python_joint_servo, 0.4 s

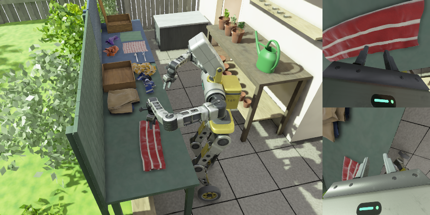R joints 56 72 -53 136 73 -93 109, 357 -262 994, 26 0 -96, -74 -65 -20, 40. L joints 88 23 -102 92 83 -81 51, 459 84 908, 6 9 -99, -34 -94 -10, 44. Torso joints 441. Base. Camera 336 1245 2112, 4 -75 -66, -100 -2 -3
right.servo_j([0.986, 1.252, -0.932, 2.379, 1.272, -1.619, 1.907])
right.gripper.move(0.040)
left.servo_j([1.531, 0.408, -1.780, 1.613, 1.441, -1.410, 0.882])
left.gripper.move(0.044)
torso.move(0.441)
base.move(0.000, 0.000, 0.000)

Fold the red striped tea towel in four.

right.servo_j([1.030, 1.435, -0.884, 2.350, 1.419, -1.561, 1.751])
left.servo_j([1.502, 0.152, -1.771, 1.314, 1.491, -1.430, 1.036])
torso.move(0.437)
